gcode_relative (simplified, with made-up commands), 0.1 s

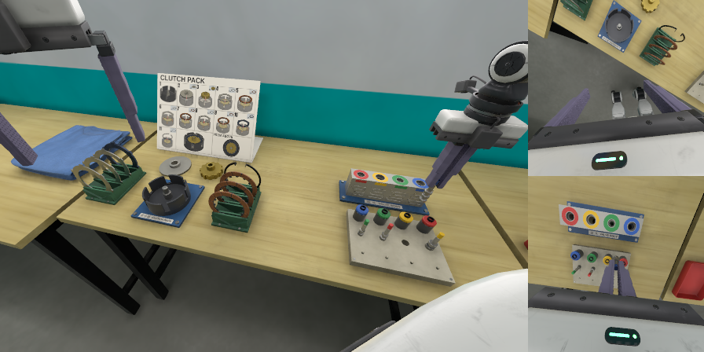R 307 -569 168, 0 1 -100, -62 -78 -1, 9. L 493 87 350, 0 0 -100, 0 -100 0, 128. Base. Camera 146 -36 516, 68 -32 -66, -43 -91 0

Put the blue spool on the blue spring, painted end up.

T1 G91 G1 X12.3 Y-18.2 Z2.4 A0.0 B0.0 C0.0 S4.9
